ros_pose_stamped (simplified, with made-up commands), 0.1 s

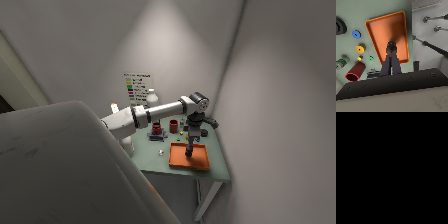R 576 255 1035, -1 1 -100, -75 -66 0, 5. Base. Head 46 35. Camera 231 63 1479, 57 59 -57, 72 -69 0
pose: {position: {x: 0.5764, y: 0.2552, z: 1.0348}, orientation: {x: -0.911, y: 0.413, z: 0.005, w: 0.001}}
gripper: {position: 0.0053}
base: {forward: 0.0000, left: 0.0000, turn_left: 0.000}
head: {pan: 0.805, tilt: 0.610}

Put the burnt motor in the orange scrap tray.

pose: {position: {x: 0.5762, y: 0.2533, z: 1.0139}, orientation: {x: -0.910, y: 0.414, z: 0.004, w: 0.001}}
gripper: {position: 0.0000}
